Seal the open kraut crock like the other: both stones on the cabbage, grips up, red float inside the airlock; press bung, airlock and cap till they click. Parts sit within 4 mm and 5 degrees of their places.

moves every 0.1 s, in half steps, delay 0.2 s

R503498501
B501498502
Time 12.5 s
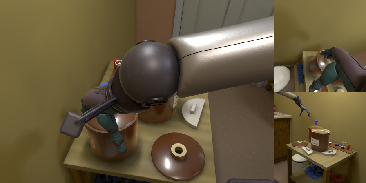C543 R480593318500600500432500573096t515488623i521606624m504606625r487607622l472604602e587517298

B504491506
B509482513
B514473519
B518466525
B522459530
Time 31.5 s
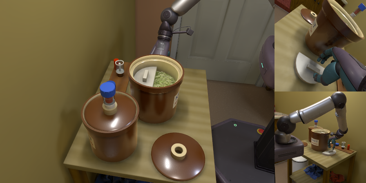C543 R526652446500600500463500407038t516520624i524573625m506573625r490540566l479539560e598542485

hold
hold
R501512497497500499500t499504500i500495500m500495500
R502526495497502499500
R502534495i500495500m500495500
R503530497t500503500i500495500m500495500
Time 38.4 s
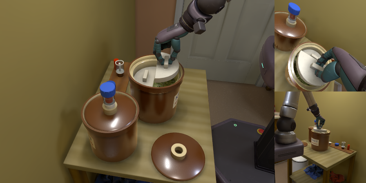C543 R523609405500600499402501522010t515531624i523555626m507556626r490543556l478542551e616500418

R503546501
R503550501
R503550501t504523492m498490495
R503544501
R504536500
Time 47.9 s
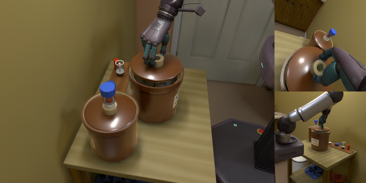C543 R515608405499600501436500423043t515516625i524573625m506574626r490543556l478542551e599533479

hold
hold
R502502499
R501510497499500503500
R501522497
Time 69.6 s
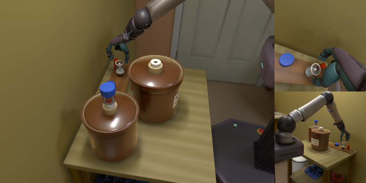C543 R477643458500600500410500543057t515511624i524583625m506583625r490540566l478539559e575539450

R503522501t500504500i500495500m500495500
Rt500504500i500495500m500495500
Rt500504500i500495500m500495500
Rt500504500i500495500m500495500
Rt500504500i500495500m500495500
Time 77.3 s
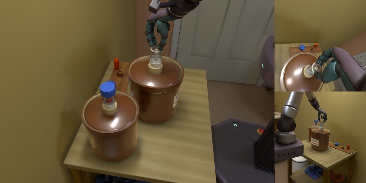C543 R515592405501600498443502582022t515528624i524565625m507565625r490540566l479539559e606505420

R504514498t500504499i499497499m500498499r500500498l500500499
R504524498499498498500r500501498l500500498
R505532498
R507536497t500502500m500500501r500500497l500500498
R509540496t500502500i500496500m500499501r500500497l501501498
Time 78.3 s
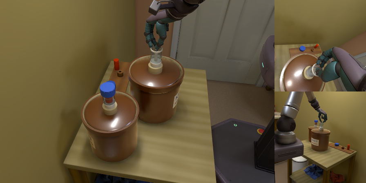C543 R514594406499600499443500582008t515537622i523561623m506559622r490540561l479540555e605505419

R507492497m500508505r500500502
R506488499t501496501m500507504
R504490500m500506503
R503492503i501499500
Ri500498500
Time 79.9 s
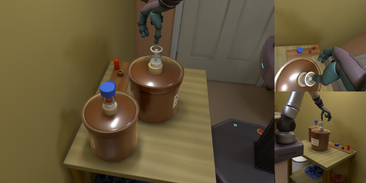C543 R507590417502600497443504582045t515517625i524577625m506577625r490540566l479539560e602507424

R449582588501500502500e439542531
R452588584e439548529
R451590583503500503500e440552526
R452590580
R451588583503500503500
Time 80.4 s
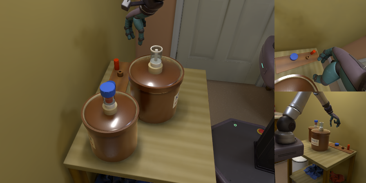C543 R496604435502600497443504582045t515517625i524577625m506577625r490540566l479539560e592514429

R451588583503500503500
R452586584
R451586583502500504500
R450586585
R450584585
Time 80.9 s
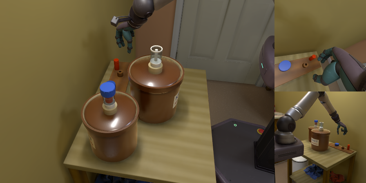C543 R483625454501600500443501582045t515517625i524577625m506577625r490540566l479539560e577530436

R455576576
R463566564
R476552541
R489540520
R499522507
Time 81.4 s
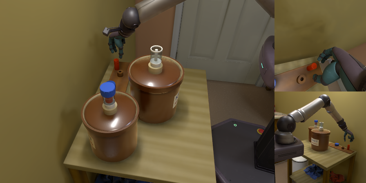C543 R473642470501600500443501582045t515517625i524577625m506577625r490540566l479539560e568547443

hold
R503502501
hold
hold
hold
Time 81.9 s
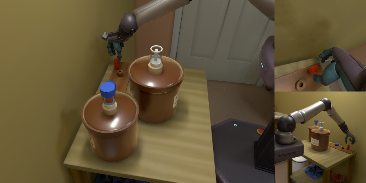C543 R472647472500600500443500582045t515517625i524577625m506577625r490540566l479539560e567550443

R502510499t500507500i500495500m500495500
R502522499e493518505
R502528499i500495500m500495500
R502524499t500505500i500495500m500495500
R503516501t500505500i500495500m500495500
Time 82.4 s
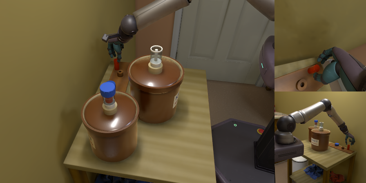C543 R472650471500600500443500582034t515523625i524572625m506572625r490540566l479539560e566552443

Rt500505500i500495500m500495500
Rt500505500i500494500m500495500
Rt499505500i500495500m500495500
Rt499505500i500494500m500495500
Rt500503499i500498500m500499500
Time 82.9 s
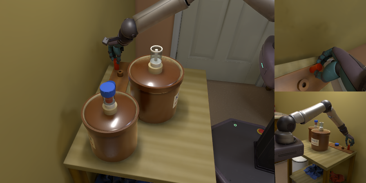C543 R472652471500600500443500582021t515529625i524565626m506565625r490540566l479539560e566553443

Rt501508498i499497499m500498499r500500499l500500499
Rt502513496i499496498m500496498r500500497l500500497
Rt502513496i499495498l501500497
Rt502513496i499493498m500493498r500500497
R502490499t501511497m500494498r500500497l501501498
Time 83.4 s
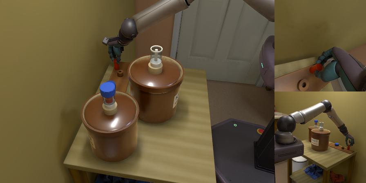C543 R472652471500600500443500582019t515531625i524564626m506565625r490540564l479539557e566553443

R502476499t500509498l501500498
R510454487i499494499m500495498r500500497l500500498
R526434465i499495499r500500497l500500498
R541418443t501509498l500500498
R549410428m500496499r500501498l500501498
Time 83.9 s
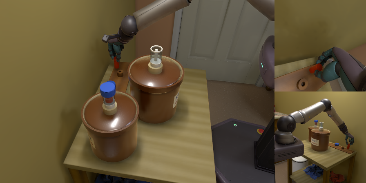C543 R473646469500600500443500582019t515530625i524563626m506564625r490540560l479540554e567548442

R552406425
R553406422l500501499e551416467
R552404425502500499500r499502499e555422471
R551402423
R550402426i499496499
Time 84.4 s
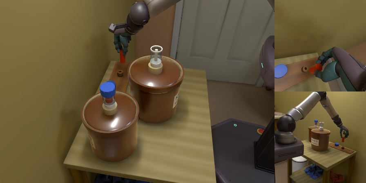C543 R484626453499600500443499582019t515530625i524563626m507565626r490541558l479541552e578528434

R550400426
R549400428500500500500
R549398428
R549398428502500499500
R549398428
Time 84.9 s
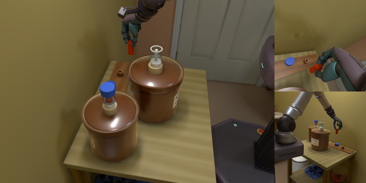C543 R494605437499600501443499582019t515530625i524564626m507565626r490543557l478541552e591514428

R549400428502498499500
R551402427
R554412419
R559426411500500500500
R561450410
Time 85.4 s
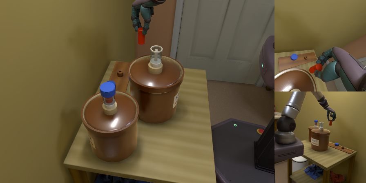C543 R505584421499600502442498582019t515530625i524564626m507565626r490543557l478541552e605505423

R558474418
R543496440
R526510465
R511516486
hold
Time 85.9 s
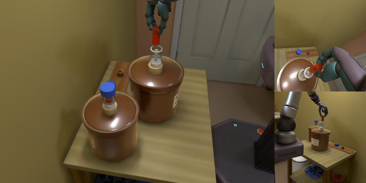C543 R515579406499600503443497582019t515530625i524564626m507565626r490543557l478541552e611502419

hold
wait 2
R501504502
R501512502503500501500e488504503
R501522502
R502528504
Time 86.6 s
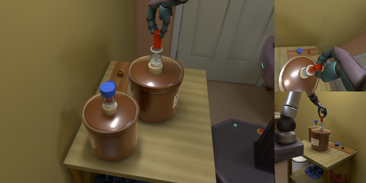C543 R515581405499600502443497582019t515530625i524564626m507565626r490543557l478541552e610503419

R503536501
R503540501
R503540501
R503536501
R503526501
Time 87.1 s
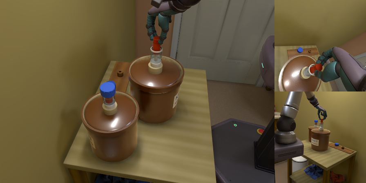C543 R515588405499600504443496582019t515530625i524564626m507565626r490543557l478541552e607504418

R503518501
hold
Rt502508498i500496499m499495498r500500501l500500501
hold
hold
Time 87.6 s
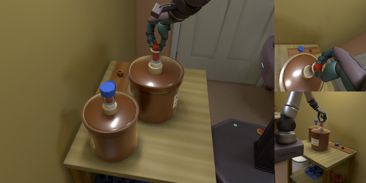C543 R515593405499600504443496582019t515530625i524563626m507565626r490543557l478541552e606505418

R502502499
hold
R501502497
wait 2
R502502499500500500500t501504499i500498499m500498499
R502496499t501500500i500499500m500499500
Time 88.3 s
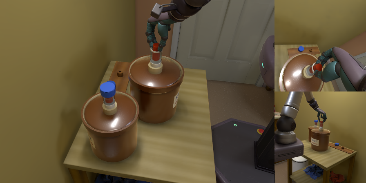C543 R514593405499600504443496582019t516530625i524563626m506564625r490542558l478541553e606505418

R503478501t500498500i500502500m500502500
R504460500t500496500i500504500m500504500
R505460502t500490500i500511500m500511500r500500502l500500501
Rt499488500i500513500m500512500r500500503l500499504
Rt499491500i500509500m500508500r500498506
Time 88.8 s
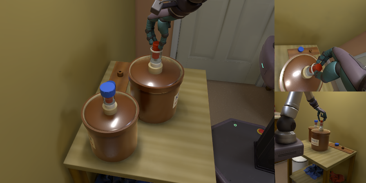C543 R515588405499600504443496582029t516525625i524568626m506569625r490542559l478541553e608504418

Rl500500503
Rl501500502
R503498501m501500500r500500502
Rr500500502
Rt500501500l500500501
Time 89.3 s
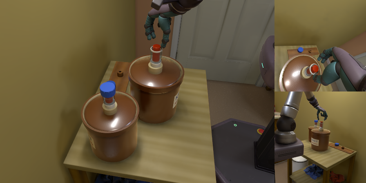C543 R515587405499600504443496582046t515516625i524577626m506577625r490540565l478540558e608504418

hold
Rl500499501
hold
R501498502t500493500i500507500m500507500
R494496501t500488500i500512500m500512500
R477498503
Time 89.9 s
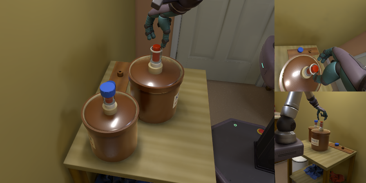C543 R515587405499600504443496582045t515517625i524577626m507577625r490540566l478539559e608504418

R442510508
R409526516
R389542527
R390552537500498500500
R398562547498490501500e419564516
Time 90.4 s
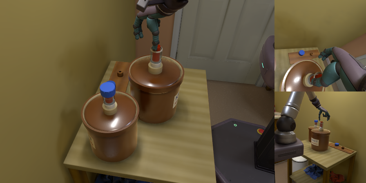C543 R501591407499600504443496582069t515505625i524589626m507589625r490540566l478539559e597510417

R410572553496482502500e431560528
R420584557493472503500e441554541
R429592557493466503500e450550546
R440600557491460504500e454548555
R446604556490458502500
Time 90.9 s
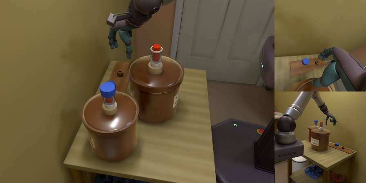C543 R481607417499600501432499573069t515505625i524589626m507589625r490540566l478539559e582523422

R455608557490456502500
R460612553489456500500
R468616551491456500500
R473618547491460500500
R478614540492464501500
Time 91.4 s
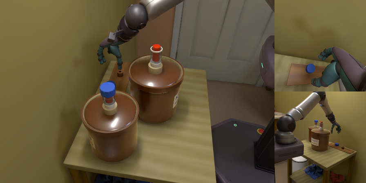C543 R470631428501600494413503549069t515505625i524589626m507589625r490540566l478539559e573536436

R485604531494472501500
R493582518496482502500e479570542
R498558510498490501500e486550523
R502532504
hold
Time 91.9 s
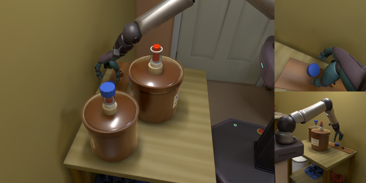C543 R467652434503600491405505531069t515505625i524589626m507589625r490540566l478539559e567552447

hold
hold
R502514499t500502500i500497500m500495500
R502530499498500501500
R502538499i500496500m500495500
R503534501t500502500i500496500m500495500
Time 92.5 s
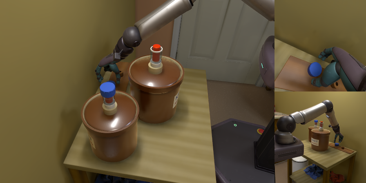C543 R467655434502600490405505530067t515505625i524587626m507586625r490540566l478539559e566554447

R503522501t500502500i500496500m500495500
Ri500496500m500495500
Rt500502500i500495500m500495500
Rt500502500i500495500m500495500
Rt500503500i500495500m500495500
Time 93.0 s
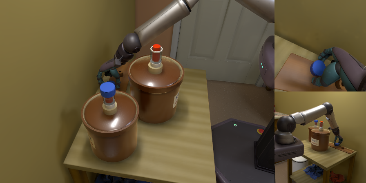C543 R467661434502599490405505530058t515508625i524582626m507580626r490540566l478539559e565557446

Ri500494500m500495500
Rt500503500i500494500m500494500
Rt500503500i500494500m500494500
Rt500504500i500493500m500494500
Rt500500499i500494500m500500499
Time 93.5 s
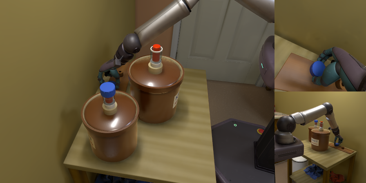C543 R467661434502599490405505530046t515511625i524573626m507571626r490540566l478539559e565557446

Ri500498499m500498499
Rt500508499i499497499m500496498r500500499
Rt501517499i499494498m499492498r500500497l501501498
Rt501521498i499492498m499491497
Rt501519498r500500497l501501497
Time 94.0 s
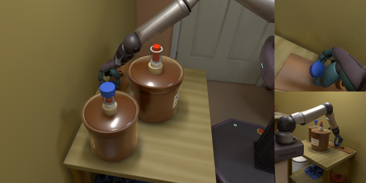C543 R467661434502599490405505530044t515510624i524569625m507569625r490540566l478539559e565557446

Rt501520498i499490498m500489497r500500497
Rl500500498
Rr500500497l500500498
hold
Rr500501497l500501498
R502494499
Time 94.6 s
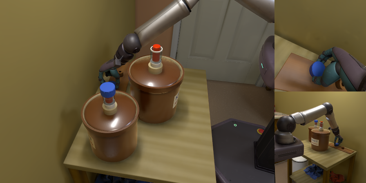C543 R467661434502599490405505530042t515512625i524568626m506568626r490540560l479540554e565557446

R504476498500502500500r500501497l500501498
R505450498500504500500
R516418493500512500500
R527394488500520500500t502520497r500501499l500501499
R540380481501526502500e539398463
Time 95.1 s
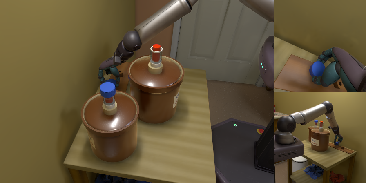C543 R468654434502599490406505533042t515512625i524568626m506568626r490541557l478541552e567552445

R545378478500532500500
R549378477500534500500
R549380477500538500500
R551380476502538499500
R552380475502540499500
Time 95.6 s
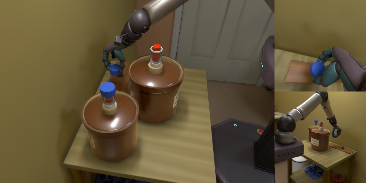C543 R476629429499599490415505553042t515512625i524568626m506568626r490542556l478542551e577530436

R554380474501540497500e555438465
R555380471499540498500e554446470
R559384470499540498500e554450470
R564390466500540500500e554454468
R572396460502540499500
